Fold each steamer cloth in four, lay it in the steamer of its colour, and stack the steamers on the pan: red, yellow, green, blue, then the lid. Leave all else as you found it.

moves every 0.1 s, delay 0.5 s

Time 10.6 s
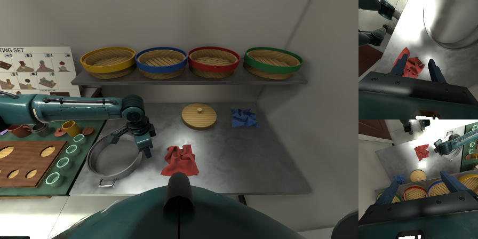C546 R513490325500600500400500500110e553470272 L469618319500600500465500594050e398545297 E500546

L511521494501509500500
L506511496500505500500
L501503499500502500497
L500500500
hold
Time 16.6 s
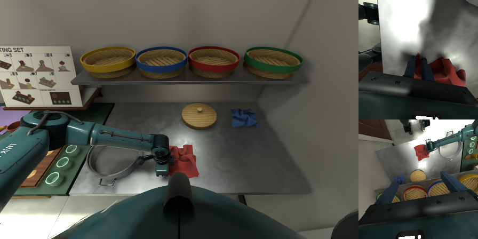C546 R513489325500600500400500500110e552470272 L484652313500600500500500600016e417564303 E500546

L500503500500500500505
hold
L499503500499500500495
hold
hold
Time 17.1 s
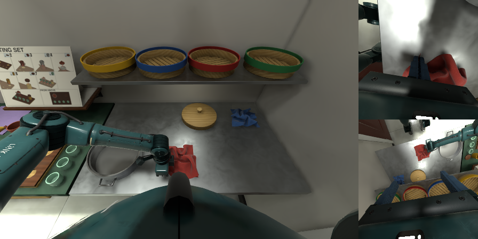C546 R513489325500600500400500500110e552470272 L484652313501600500500500600003e417564302 E500546

hold
hold
hold
hold
hold
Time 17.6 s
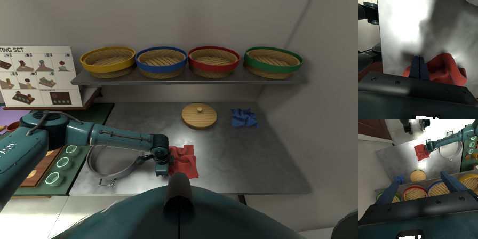C546 R513489325500600500400500500110e552470272 L484652313501600500500500600002e416564302 E500546

R504506501500497501500 L500497500
R509513502501494502496e526500501 L501490501500500501500
R515522502501490503500e541503504 L503481503
R519527502502488504494e549508508 L504475503
R520530503502486505500e551514510 L503472504
R519530503502486505500e546516509 L503472504
R518531503502486504500 L503471504
R517531502502486504495 L502472504
R515530502502486504500 L501472504
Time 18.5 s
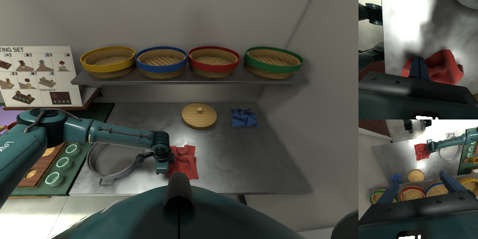C546 R517496325497600501401497490104e561470272 L484647313500600500500500600002e416563303 E500546

R514531502501486505500 L501472505
R512531502501486505500e526517502 L501473505
R511532502502486504495e524517501 L500473505
R509531502502487504500e521517502 L500473505
R508531502502487504500e519518503 L500473505
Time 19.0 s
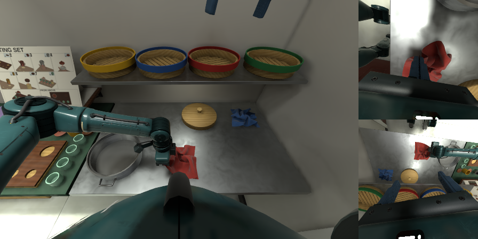C546 R527512326488599503407490465099e584478276 L486632315500600500500500600002e415555305 E500546

R506532503502486504500e517519504 L500472505
R503532502502486504495e515519505 L499473505
R501532502503487506500e515520504 L499472505
R499531503504489507500e516520502 L499473506
R498532503505490508500e517521501 L499472506
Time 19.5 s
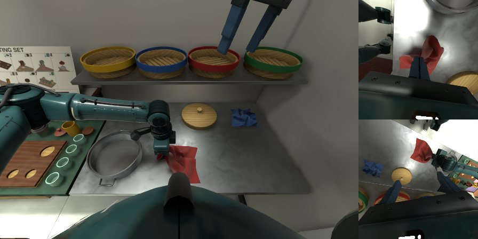C546 R532528328480598502419484443094e598487277 L486618318500600500500500600002e414548306 E500546

R498532503506490508496e517522500 L498473506
R498532503507490508500e516523499 L498473506
R497532503507490509500e515523499 L498473506
R497531503506490509500 L498473506
R497532503506490509495 L497473506
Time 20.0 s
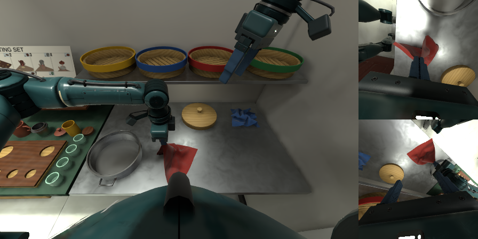C546 R533544329470595502436481425089e606497279 L485603321500600500500500600002e412540306 E500546

R496533503507490508500 L497473507
R496532503507490508500 L497473507e500484498
R495533502506490509500 L496472507
R495532502506490509496e506522501 L496473507
R494533502507490508500e503520503 L496473507
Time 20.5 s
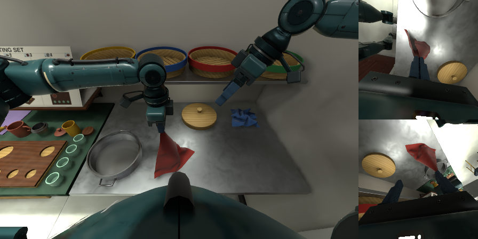C546 R532561331454589505454482413080e614509279 L484589324500600500500500600002e412533305 E500546

R493532503507491508500 L496473507
R492533502506490509500 L495473507
R492533502506490509496 L495474508501500501500
R491534502507490508500 L495473508
R490532502507491508500 L495474507
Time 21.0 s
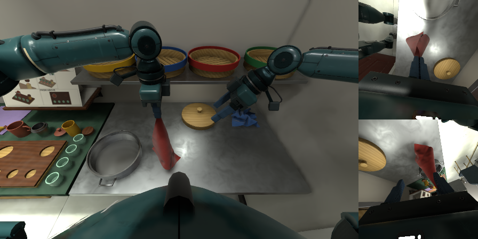C546 R529578332440580505474487404076e618522280 L482575327500600500500500600002e411526304 E500546

R491526501505492507500 L495479506
R493519501504494505500e495517505 L496485505
R496510500e497507503 L498492503
R499503500501499501500e499501501
hold
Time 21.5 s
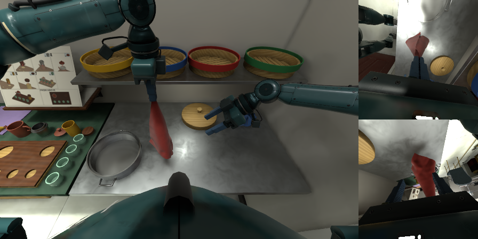C546 R525595333428569502493496400072e618536282 L480561331499600500500500600002e412520303 E500546

hold
L500500500
R500500500
hold
hold
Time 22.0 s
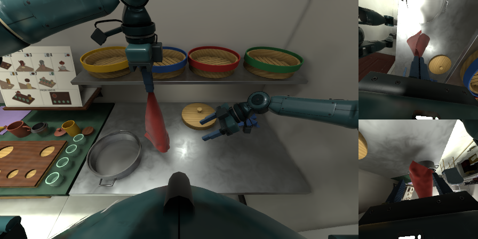C546 R522602333423564500500500400072e617543284 L479555333499600500500500600002e412517302 E500546

hold
hold
hold
hold
hold
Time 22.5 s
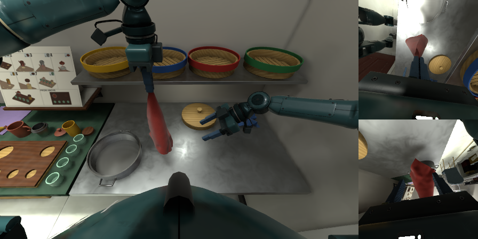C546 R522602333423564500500500400072e617543284 L479555333499600500500500600002e412517302 E500546

hold
hold
hold
hold
hold
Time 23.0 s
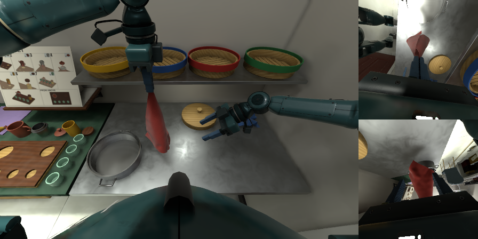C546 R522602333423564500500500400072e617543284 L479555333499600500500500600002e412517302 E500546

hold
hold
hold
hold
hold
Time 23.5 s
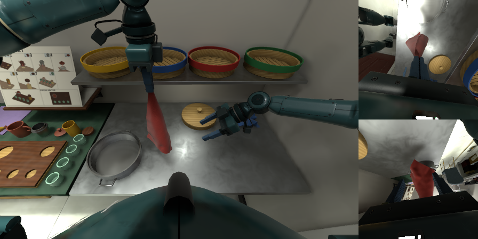C546 R522602333423564500500500400072e617543284 L479555333499600500500500600002e412517302 E500546

hold
hold
hold
hold
hold
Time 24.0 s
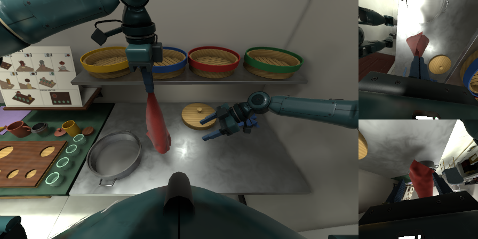C546 R522602333423564500500500400072e617543284 L479555333499600500500500600002e412517302 E500546

hold
hold
hold
hold
hold
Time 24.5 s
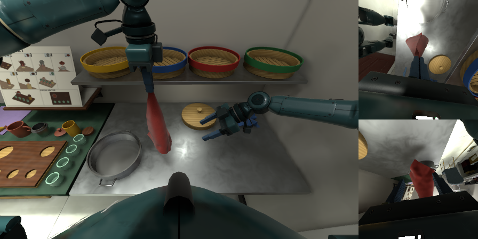C546 R522602333423564500500500400072e617543284 L479555333499600500500500600002e412517302 E500546

hold
hold
hold
hold
R499500500500501501500 L500500500500497500500
